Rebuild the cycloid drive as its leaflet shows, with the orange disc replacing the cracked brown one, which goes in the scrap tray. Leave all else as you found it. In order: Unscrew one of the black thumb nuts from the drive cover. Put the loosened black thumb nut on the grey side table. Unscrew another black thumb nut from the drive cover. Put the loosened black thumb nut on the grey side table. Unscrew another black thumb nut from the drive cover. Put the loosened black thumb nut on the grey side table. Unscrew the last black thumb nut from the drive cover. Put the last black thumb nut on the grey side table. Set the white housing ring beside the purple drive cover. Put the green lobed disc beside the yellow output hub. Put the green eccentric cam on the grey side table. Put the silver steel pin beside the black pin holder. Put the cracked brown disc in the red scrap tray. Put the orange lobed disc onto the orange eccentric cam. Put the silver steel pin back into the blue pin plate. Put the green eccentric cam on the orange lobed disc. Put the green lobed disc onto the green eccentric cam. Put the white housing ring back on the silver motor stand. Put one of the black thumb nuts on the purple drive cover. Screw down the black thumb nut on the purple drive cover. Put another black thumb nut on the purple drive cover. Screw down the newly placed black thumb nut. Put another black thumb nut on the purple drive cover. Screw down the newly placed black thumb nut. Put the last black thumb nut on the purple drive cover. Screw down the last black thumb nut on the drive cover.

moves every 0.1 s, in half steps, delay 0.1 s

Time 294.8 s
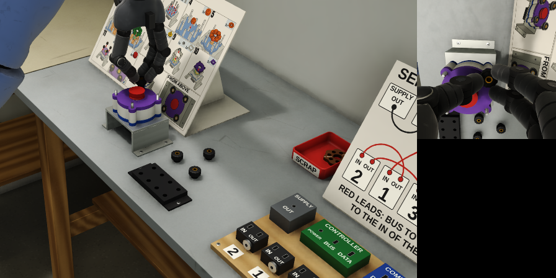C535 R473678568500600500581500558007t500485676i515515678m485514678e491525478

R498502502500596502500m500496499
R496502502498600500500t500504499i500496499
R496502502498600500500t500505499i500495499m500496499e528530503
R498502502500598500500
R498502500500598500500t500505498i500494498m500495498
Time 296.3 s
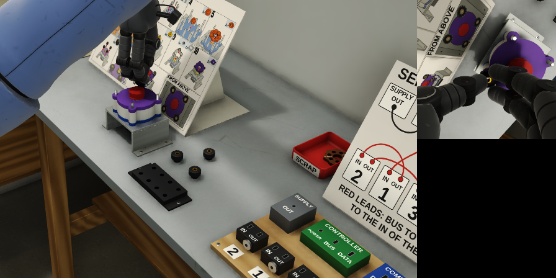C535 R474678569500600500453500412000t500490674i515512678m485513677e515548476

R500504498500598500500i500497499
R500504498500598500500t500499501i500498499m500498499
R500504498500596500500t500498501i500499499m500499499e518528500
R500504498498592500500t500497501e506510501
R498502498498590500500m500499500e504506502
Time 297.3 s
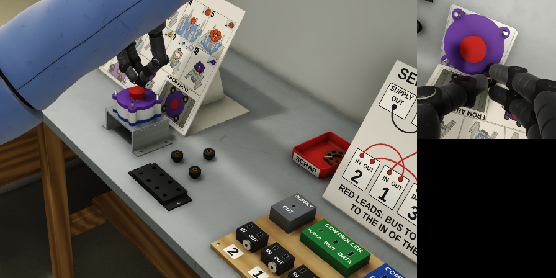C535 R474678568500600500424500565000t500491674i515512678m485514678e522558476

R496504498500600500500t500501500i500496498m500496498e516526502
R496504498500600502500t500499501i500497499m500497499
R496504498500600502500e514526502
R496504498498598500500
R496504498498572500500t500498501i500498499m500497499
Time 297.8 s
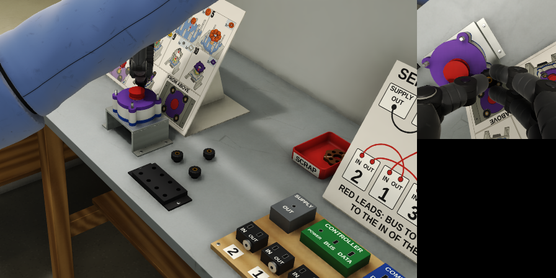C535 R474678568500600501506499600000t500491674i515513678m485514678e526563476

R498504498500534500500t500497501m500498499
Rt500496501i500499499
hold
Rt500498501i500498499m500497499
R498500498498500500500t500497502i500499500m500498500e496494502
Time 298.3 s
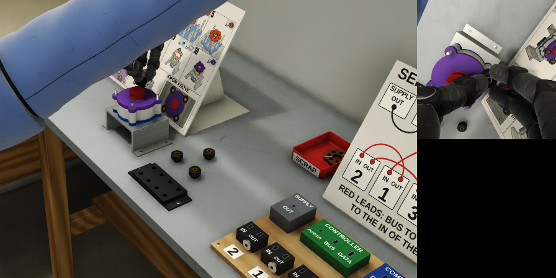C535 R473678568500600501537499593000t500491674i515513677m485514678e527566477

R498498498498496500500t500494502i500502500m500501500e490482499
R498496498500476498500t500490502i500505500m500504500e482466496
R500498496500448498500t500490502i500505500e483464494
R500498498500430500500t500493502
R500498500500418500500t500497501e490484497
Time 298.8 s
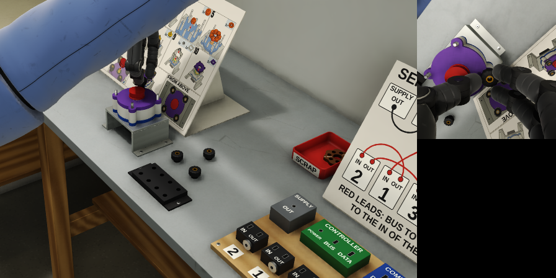C535 R474678568500600500511500599013t500482676i515517678m485517678e523559476

R500498502500408500500m500501500
R500496502500406498500
R500496502500410498500
R500498500500414500500
R498498502500412500500
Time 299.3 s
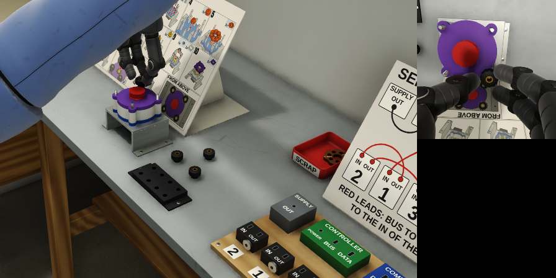C535 R474678568500600500433500574016t500480677i515518678m485518678e520554475

R498498502500406500500
R498496502500402498500e488482503
R498496502500402498500
R496498503500404500500e484480502
R498498504500404500500
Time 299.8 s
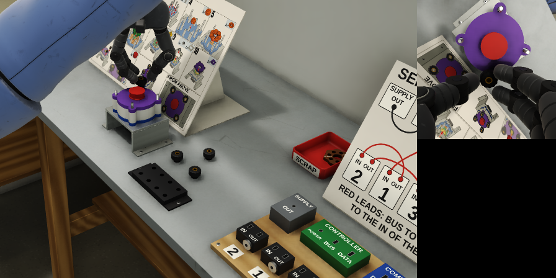C535 R474678569500600500400500493016t500480677i515518678m485518678e517550476

R498496504500404498500e482478502
R496498502500404498500
R494498501500402500500e482478502
R496498502500402500500
R496498502500404500500e480478502
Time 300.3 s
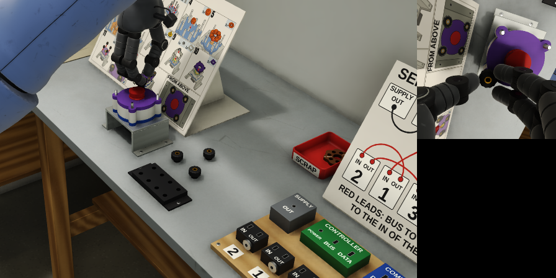C535 R474678569500600500446499416016t500480677i515518678m485518678e511543477

R496498500500404500500
R494496499500402500500
R494496499502404500500e478476501
R494498499502404500500
R494498499500402498500
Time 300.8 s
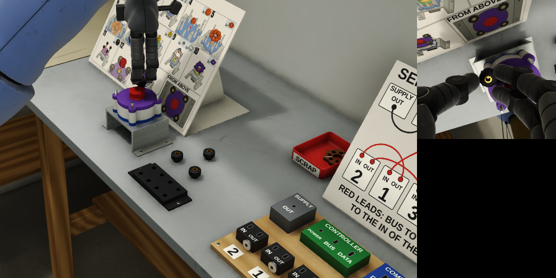C535 R474678569500600500533500406016t500480677i515518678m485518678e505536477

R496498500500402498500e473478505
R496498498500404500500
R496496498500404500500
R496498498500404500500e473478505
R496498498500412500500t500505500i500496500m500496500
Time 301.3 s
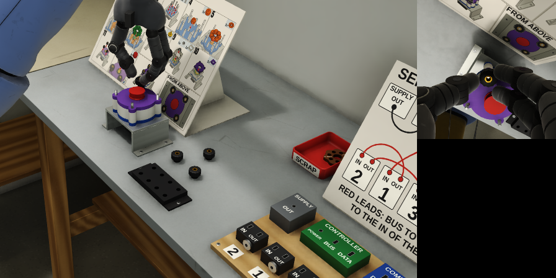C535 R473678569500600500595500470016t500480677i515518678m485518678e497530478

R496498498500450500500e498498502
R498502500500490500500t500505500i500496500m500496500e520518498
R500502500500506500500t500502499i500499500m500499500e528524499
R498502500500516500500t500504498i500497499m500498499e528524499
R496502502500550500500i500498499
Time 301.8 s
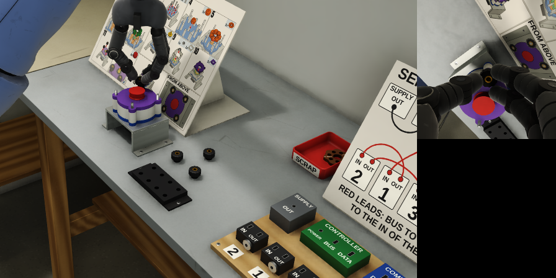C535 R473678569500600500600500498008t500484677i515515678m485514678e497529478

R498500502500582500500t500505498i500497499m500497499
R498500502500596500500t500504499
R498500502500598500500t500504499e528528501
R498500500500598500500t500504499i500497499m500497499
R498500500500598500500
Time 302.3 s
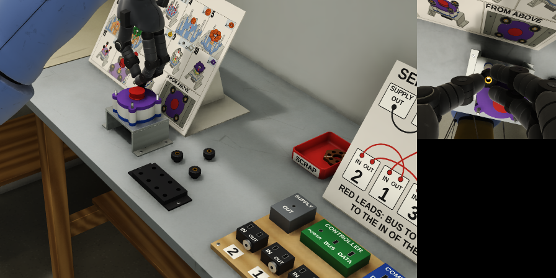C535 R473678569500600500570500428005t500487676i515514677m485514677e504536477

R500502500498600500500t500505498i500495498m500496498e526530503
R500502500498600500500m500495498
R500500500500598500500t500506497i500495498e524528501
R500500500500598500500t500506498i500494498m500494498
R500502500500598500500t500505498m500493498e524530501
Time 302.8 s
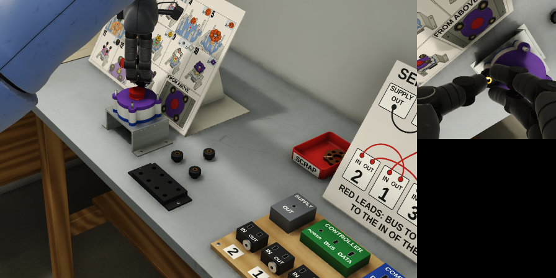C535 R474678569500600500485500401000t500490674i515513677m485514677e511543476

R500502500500598500500t500505498i500494497
R500502498498600500500t500506498i500493497m500492497e522528501
R500502498500600500500t500507497
R500502498500598500500i500492497m500491497e522528501
R500502498500598502500
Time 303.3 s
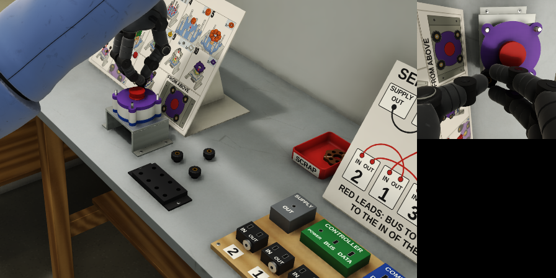C535 R474678569500600501412500452000t500491674i515513677m485514678e517550476

R500502498500598502500e520530500
R498502498498598500500
R498502498498596500500e506512503
R498502498500592500500t500505498i500493497m500492497e504506500
R498502496500590500500m500493497
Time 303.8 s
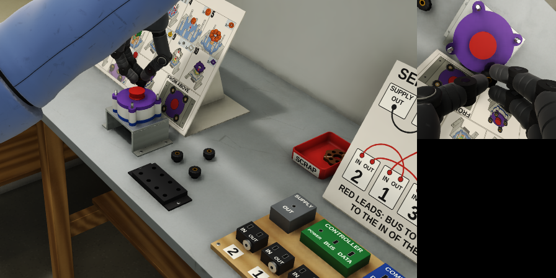C535 R474678568499600500408499539000t500491674i515513677m485514678e520555476

R498502496498592500500i500494497e514522502
R498502496498596500500t500504498
R496502498500598500500m500493497e514526504
R496502498500600500500
R496502498498600500500t500506498i500492497m500491497e514524504
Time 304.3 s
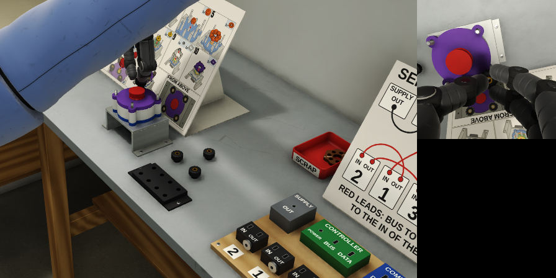C535 R474678568500600501471499596000t500491674i515513677m485514678e523559476

R498502500498600500500t500506498m500490496
R498502500500588500500
R500502498500550500500
R502502496500518500500t500504499i500496498m500490497
Rt500503499i500497498m500490497e500500498
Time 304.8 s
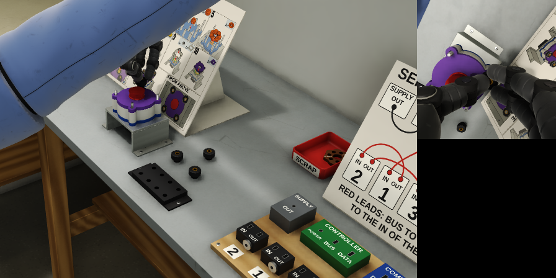C535 R473678568500600500536500593000t500492673i515510677m485517678e526564477

Rt500502499i500498498m500491497
Rt500501500i500499499
R504500498t500499500m500492498
R504498498t500495501i500503499m500496498
R502494496t500489502i500508501m500503500
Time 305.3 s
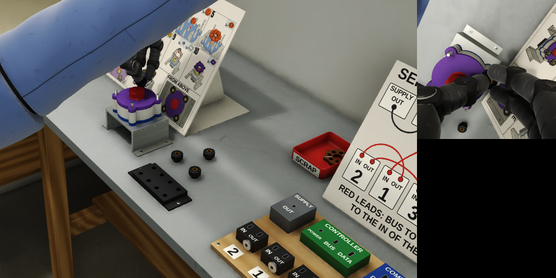C535 R473678568499600500537500593000t500491674i515510677m485515678e526564477

R500488496t500486503i500510501m500506500e492484497
R498480498500500498500t500490502i500508501e487472494
R496470500500492498500t500492501i500508501m500507501e489476495
R498464498500478500500m500505500e491478489
R505456491500446500500i500503500e491470477
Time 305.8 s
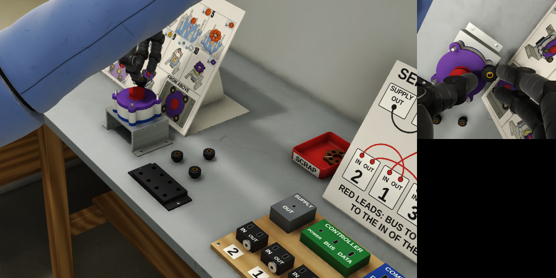C535 R474674568500600500533500594024t500476676i515523678m485522678e524559475

R513454479500420500500e490464465
R523464460500410498500e500470448
R535480442500410498500e510480433
R542500433498412500500e519492426
R545518431498414500500e523504430
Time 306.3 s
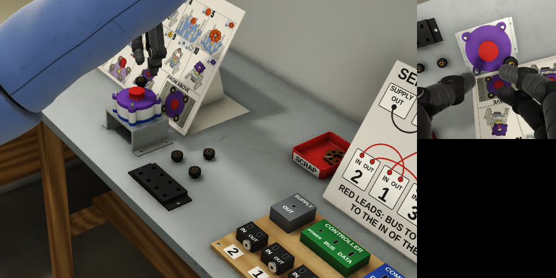C535 R481666557500600501459499591028t500474677i515524678m485524678e523550462

R544536433498414500500e518502436
R540552438500414498500e515504445
R535562444500412498500e519516456
R528570453498412498500e525530473
R523578462500412498500e526536487
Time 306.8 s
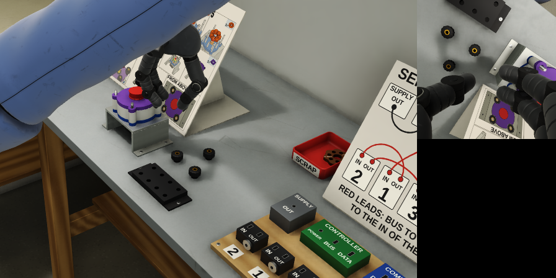C535 R492679541500600500405500531028t500474677i515524678m485524678e528551446

R515574476500410498500e520532498
R506562485500408500500e513526508
R501548492500416498500e517534508
R498538498500430498500e519536508
R498526500500454498500e511522509
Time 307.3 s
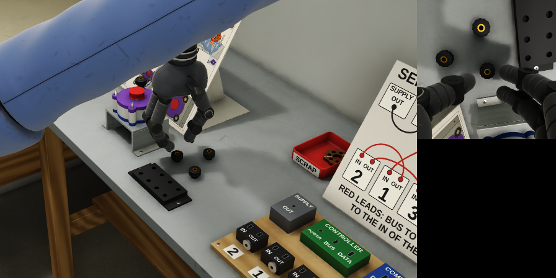C535 R496697535500600500412500452028t500474677i515524678m485524678e533559446

R498510500500480500500
hold
hold
hold
R498514502
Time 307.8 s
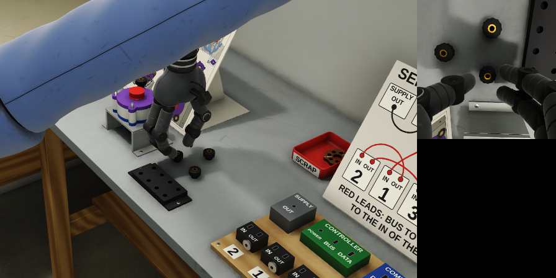C535 R496700535500600500420500440028t500474677i515524678m485524678e534562447

R500528502e520540504
R500528500e524550501
R498520498e521542496
R496508500e512526499
R496500500
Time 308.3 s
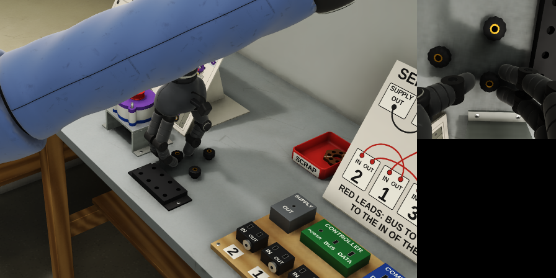C535 R496706535499600500420499440028t500474677i515524678m485524678e538570448

hold
Rt500504500i500496500m500497500
Rt500505500i500495500m500496500
Rt500505500m500496500
Rt500505500i500495500m500496500
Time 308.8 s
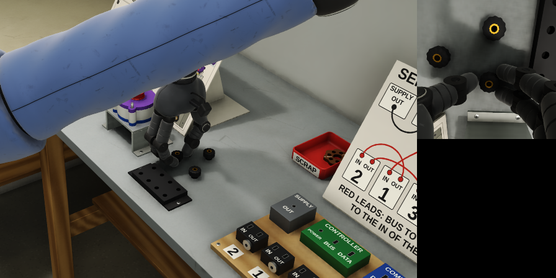C535 R496706535500600500420500440020t500478676i515521678m485522678e538570448

Rt500503500m500496500
Rt500502499i500499499m500499500
Rt500506497i500496498m500497498
Rt500510496i500493497m500494498
Rt500510496i500492497m500493497
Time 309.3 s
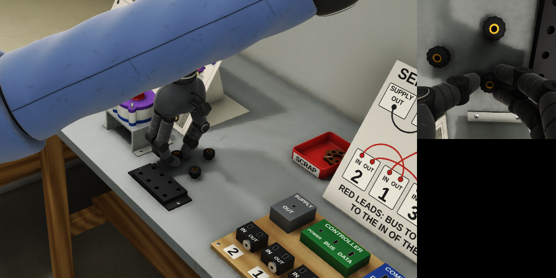C535 R496706535500600500420500440015t500482676i515519678m485519677e538570448

Rt500508497i500493498m500494498
Rt500507498i500494499
hold
hold
R498490500
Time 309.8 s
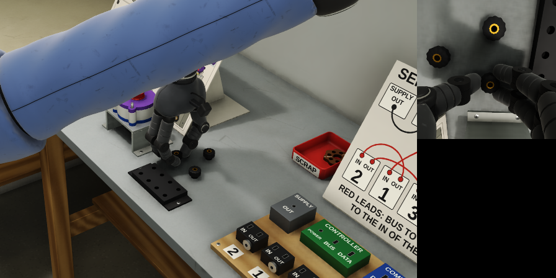C535 R496706535500600500420500440013t500483676i515517678m485519677e538570448

R498480500500498500500
R496470500500490500500
R496464502500478498500
R496452503500448498500e485466490
R492440503500418500500i500495498e480456485
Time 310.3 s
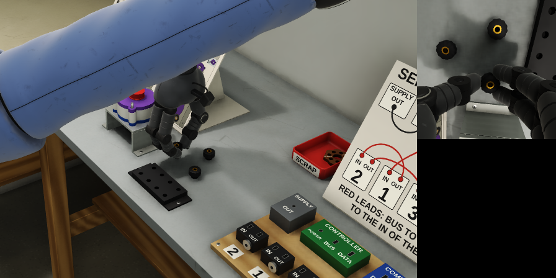C535 R496700535500600500429500430013t500483676i515517678m485519677e537567446

R481422506500404500500t500508497i500494498m500492498e471446486
R471408511500400500500t500510496i500493497m500491497e465438492
R459408519500398500500t500511496i500493497m500490497e462438501
R449418524498396500500e460442513
R441436525498394498500t500512495i500493497m500489496e459450523
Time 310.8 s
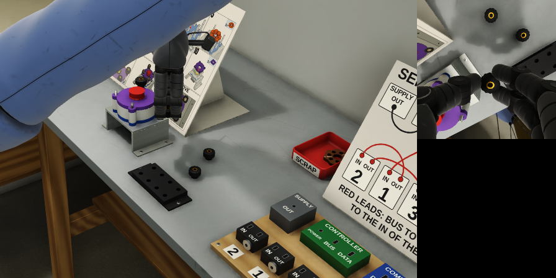C535 R489678539500600500514500401012t500483676i515516677m485519677e528551444

R438452527500394500500e460456527
R441472525500394500500e468466532
R445488522500394500500e474476535
R456508517500396500500e482490534
R468526512500398500500e490500533
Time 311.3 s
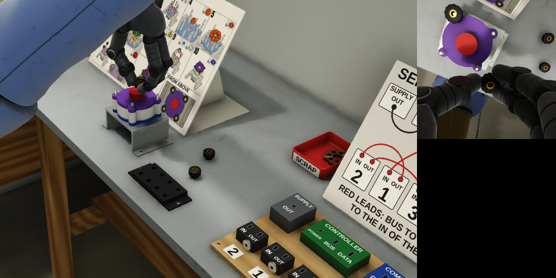C535 R474669545501600500591499459012t500483676i515516677m485519677e517539453

R481534508500418502500e499510528
R492534503500450502500
R496524500500476500500
hold
hold
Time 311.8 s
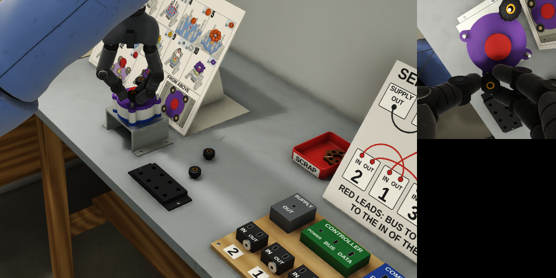C535 R471678546500600499599500511012t500483676i515517677m485519677e515540460

hold
hold
R496502502
R492504503
R492504503
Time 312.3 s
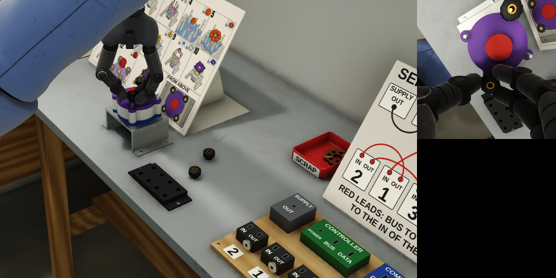C535 R470678546500600500599500511012t500483676i515517677m485519677e515540460

R496504502
R498506500
R498504500
hold
hold
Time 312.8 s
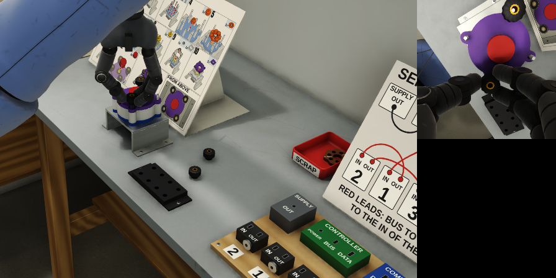C535 R470679547500600500599500511012t500483676i515517677m485519677e516541462

R496494500t500507497i500495499m500492497
R496488500t500508497m500491497
R496484502t500509497i500493498m500490497
R498486502t500507497i500494498m500492497
R498494500
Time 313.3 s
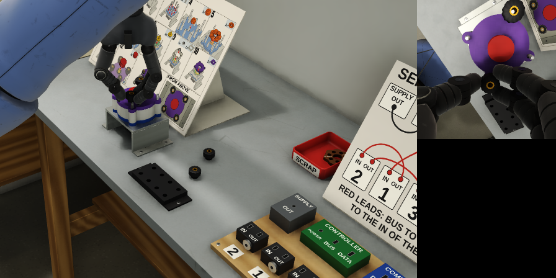C535 R470678547500600500599500511013t500483676i515517678m485519677e515540461

R498500500t500508497
R498502500
hold
R496498500
hold
hold
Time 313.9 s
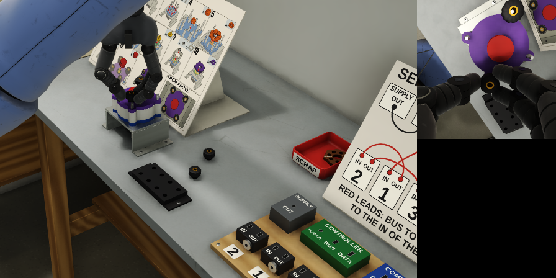C535 R470678547500600500599500511013t500482676i515517677m485518677e515540461

hold
R498500500
R498502498
R498502498
R498504500
R498504500
R496504500
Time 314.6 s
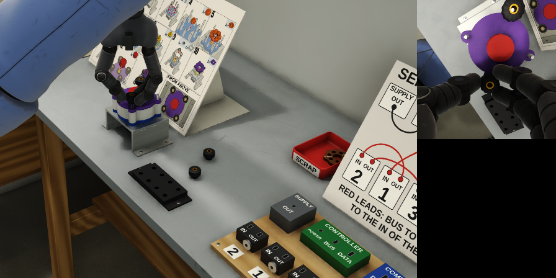C535 R470679546500600500599500511013t500482676i515517677m485518677e516541461

R496502500
hold
hold
R496500500
R498502500
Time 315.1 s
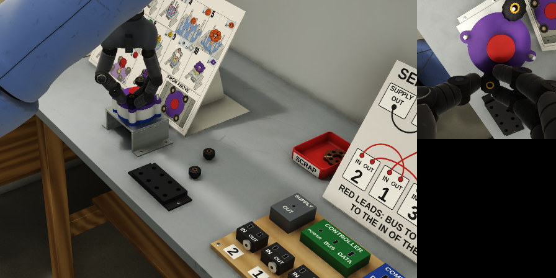C535 R470680546500600500599500511013t500482676i515517677m485519677e516541461

R498504500
R498504502500506500500
R498500502500538500500e506508499
R500498502500572500500i500495499
R500496502500588500500t500509497e515516496
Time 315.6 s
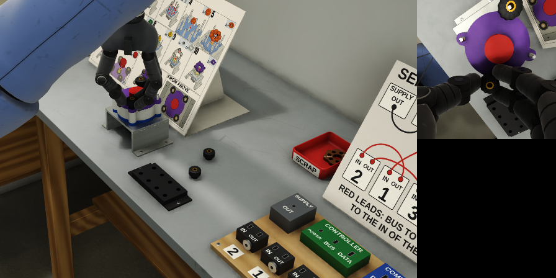C535 R470681547500600500600500499013t500482676i515517677m485519677e517542462

R500496502500592500500t500511496i500494498m500491497
R498498502500592500500t500512495i500493498m500490497e516518498
R498498500500586500500t500510496i500495498m500492497
R498496500500556500500t500503499i500498499m500497499
R498494500500524500500t500499500i500501500m500501500
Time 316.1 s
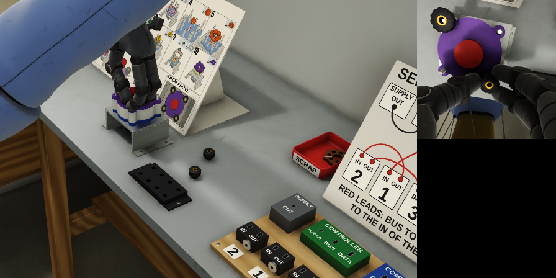C535 R471681547500600500566500425012t500482676i515516678m485518677e520546462

R496488500t500497500i500502500m500502500
R496482500t500501500i500499500m500500499
R496482500t500501500i500499500m500499500
R496486500t500504500i500501500m500497501e495492495
R498492502500502500500t500505500i500501500
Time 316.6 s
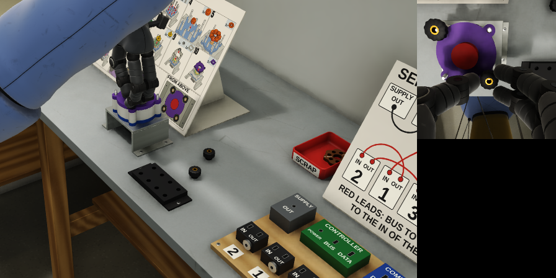C535 R471678547500600500557500418016t500481677i515518678m485520677e520546461

R498498502500506500500m500496501
R498502500500508500500m500495500
R498500500500514500500t500504498i500496499m500496499
R498500500500544500500i500495499m500497498
R500500500500578500500t500505498i500495499m500496498e512516501
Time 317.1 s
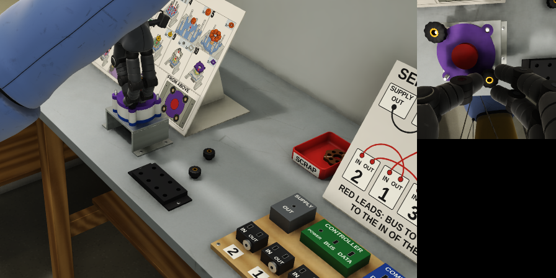C535 R471678547499600500552500414010t500485677i515518678m485516679e520545460

R502500500500594500500
R500500500500598500500e512518499
R500502500498598500500t500504499
R500500500498598500500i500497499m500497499
R498500498500598500500t500505498m500496499e514520498
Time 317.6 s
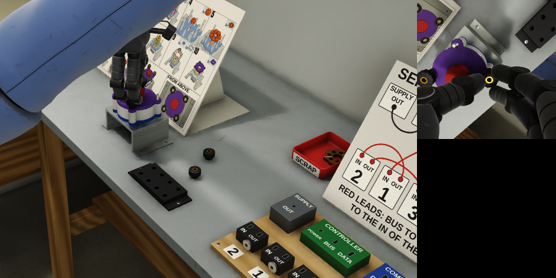C535 R471678547500600500471500404005t500487676i515515677m485514677e523549460

R498502498500600500500t500505498i500496499
R498502498500598500500t500505498e512518499
R498502498500596500500t500505498i500495498m500495498
R498502498500594500500t500505498e512520499
R498502498500594500500i500494498m500494498
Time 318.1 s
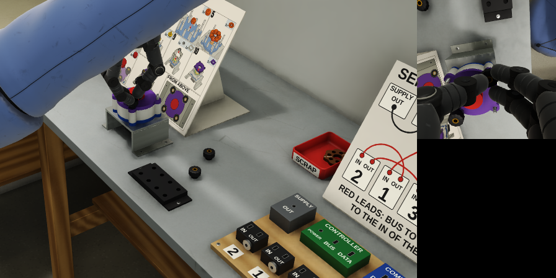C535 R472678547500600500406500465000t500491674i515514677m485514677e526553459

R496502498500594502500t500505498m500493497e510518499
R496502500500594502500t500506498i500493497
R496502500500594500500t500507497i500493497m500492497
R496502500500594500500e510518501
R496502500500594500500
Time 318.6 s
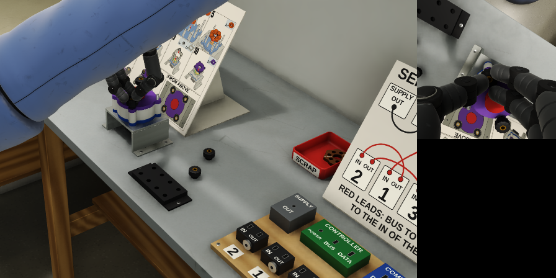C535 R472678546500600500414500550000t500492674i515514677m485514677e528557460

R494502499500594502500e510518499
R494502499500594502500
R494502499500594500500e510518499
R494502501500594500500
R494502501500594500500e510516499
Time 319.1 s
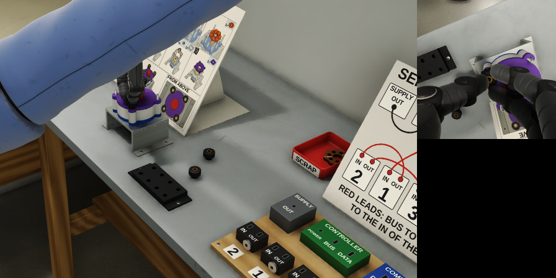C535 R471678546500600500484500599000t500491674i515514677m485513677e530560460

R496502502502576500500
R496502502502538500500
hold
hold
R496500500500498500500t500506497m500493497
